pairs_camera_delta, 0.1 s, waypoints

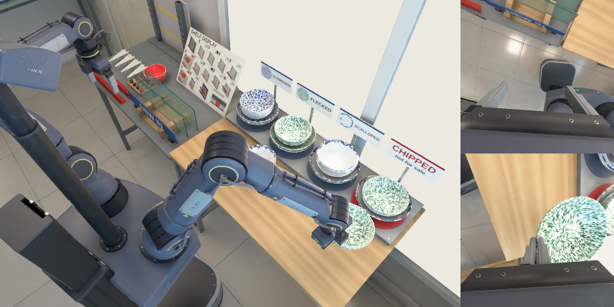R 302 254 952, 23 51 83, 77 -61 16, 3. L -453 -247 1134, 5 63 78, 83 41 -38, 110. Base. Camera 1084, -5 -63 -78

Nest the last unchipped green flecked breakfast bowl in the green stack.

R: position x=-22 y=-87 z=+43 rotation rx=+0.5 ry=+0.1 rz=-0.4 grip=-3 | L: position x=-1 y=+0 z=+1 rotation rx=+0.0 ry=+0.1 rz=-0.1 | base forward=+0 left=+0 turn_left=+0.0
